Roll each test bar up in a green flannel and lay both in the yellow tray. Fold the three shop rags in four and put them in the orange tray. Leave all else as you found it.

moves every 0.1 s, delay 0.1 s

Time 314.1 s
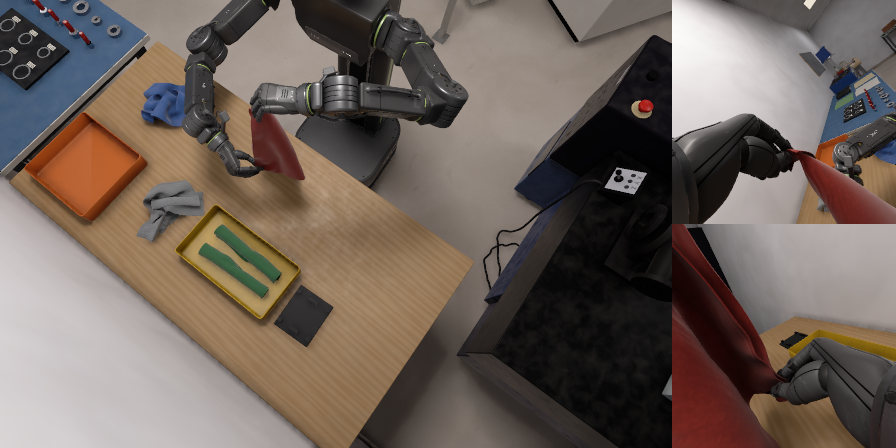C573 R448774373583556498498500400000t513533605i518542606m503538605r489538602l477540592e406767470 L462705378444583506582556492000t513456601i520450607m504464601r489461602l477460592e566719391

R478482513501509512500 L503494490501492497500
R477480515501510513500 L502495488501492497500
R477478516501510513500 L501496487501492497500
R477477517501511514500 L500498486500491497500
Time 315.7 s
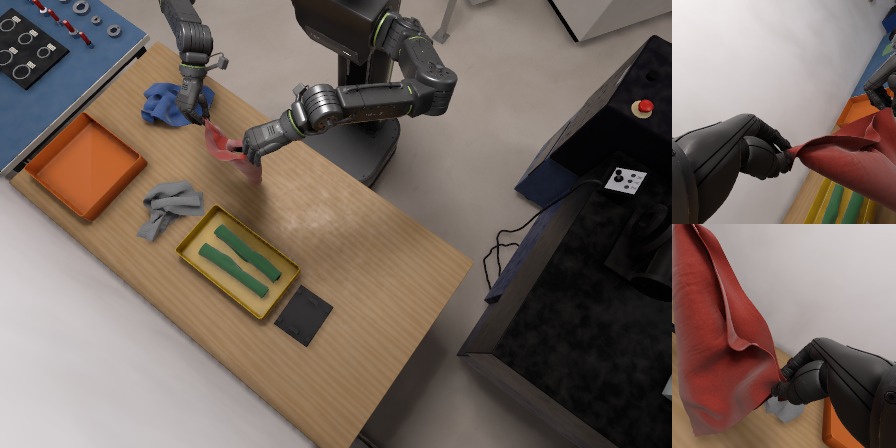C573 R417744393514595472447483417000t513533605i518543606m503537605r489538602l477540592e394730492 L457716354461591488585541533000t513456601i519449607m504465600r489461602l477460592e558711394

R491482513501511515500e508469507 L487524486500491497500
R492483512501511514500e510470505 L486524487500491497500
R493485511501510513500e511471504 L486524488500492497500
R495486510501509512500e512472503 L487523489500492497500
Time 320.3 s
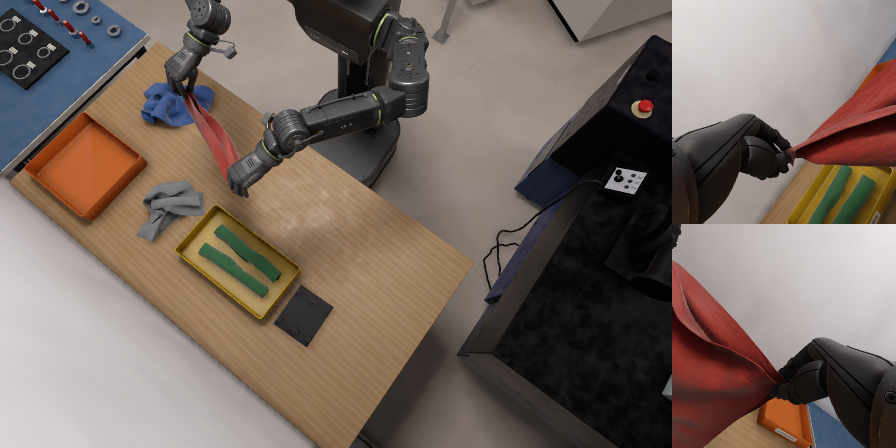C573 R408734405477594475436466431000t514532605i519545606m503538605r489538602l477540592e404703504 L446733344471594482580534550000t513455601i519449607m504465600r489461602l477460592e545712393

hold
hold
hold
hold
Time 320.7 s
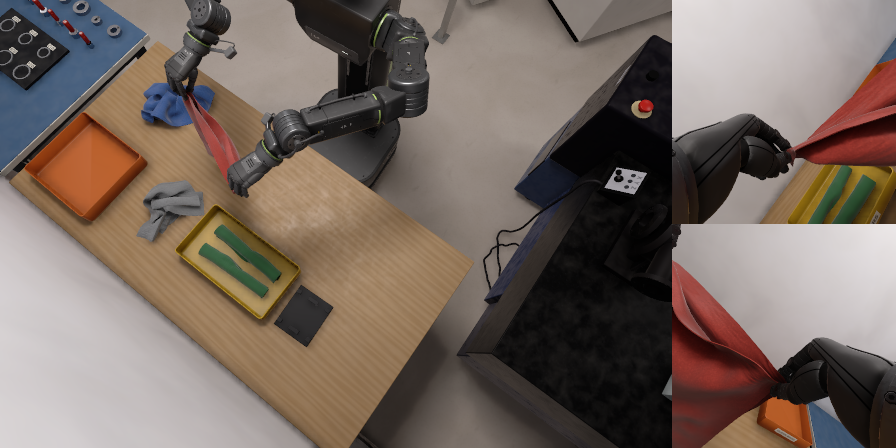C573 R408734405477594475436466431000t514532605i519545606m503538605r489538602l477540592e404703504 L446733344471594482580534550000t513455601i519449607m504465600r489461602l477460592e545712393

hold
hold
hold
hold
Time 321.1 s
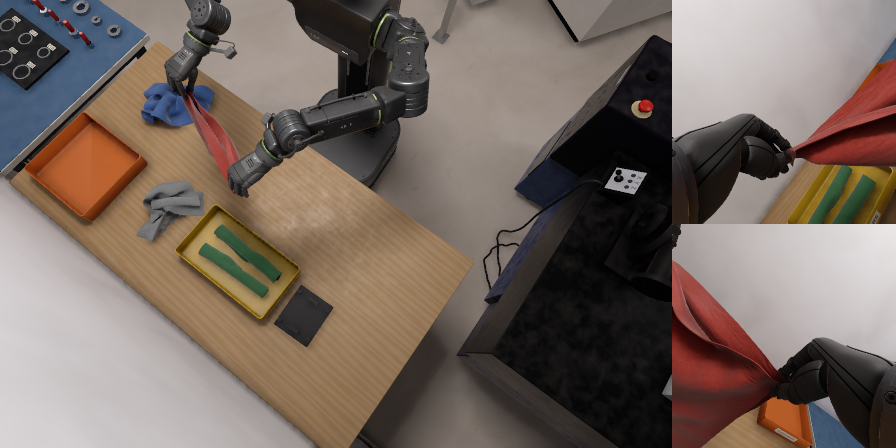C573 R408734405477594475436466431000t514532605i519545606m503538605r489538602l477540592e404703504 L446733344471594482580534550000t513455601i519449607m504465600r489461602l477460592e545712393

hold
hold
R500499502
R500499503e503495502
R499499504e504493503
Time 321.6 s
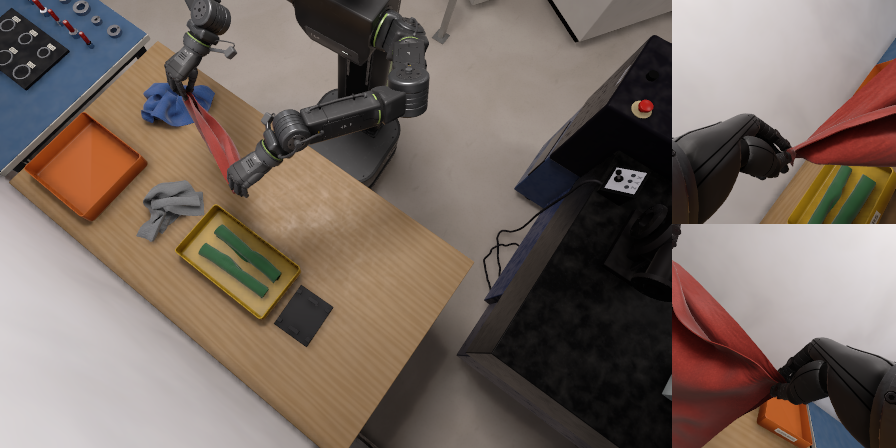C573 R408734406477594475436466431000t514532605i519545606m503538605r489538602l477540592e404703504 L446733344471594482580534550000t513455601i519449607m504465600r489461602l477460592e545712393

R499499504e505493504
R499499504
R499500504
hold
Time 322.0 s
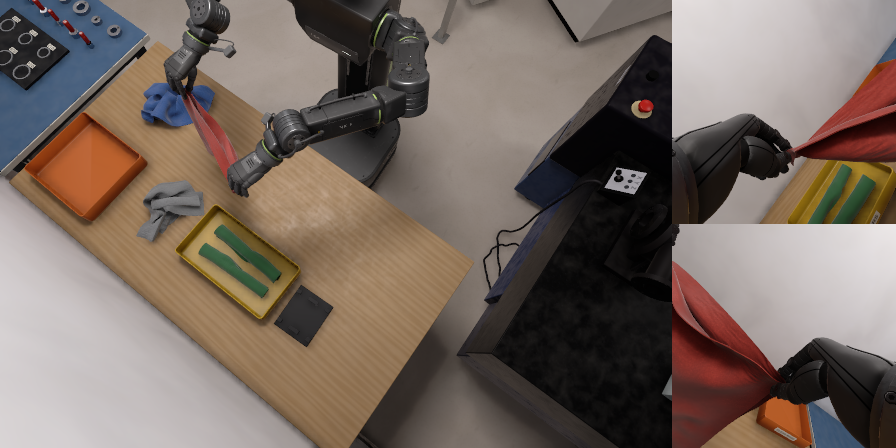C573 R407734406477594475436466431000t514532605i519545606m503538605r489538602l477540592e405701506 L446734344471594482580534550000t513455601i519449607m504465600r489461602l477460592e545712393

R500500503
hold
hold
hold
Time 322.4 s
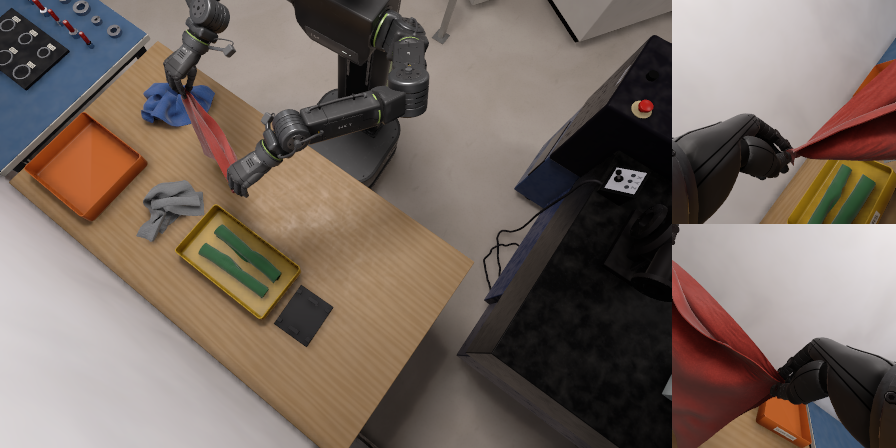C573 R407734407477594475436466431000t514532605i519545606m503538605r489538602l477540592e405701506 L446733344471594482580534550000t513455601i519449607m504465600r489461602l477460592e545712393

Rt499506498
hold
hold
hold
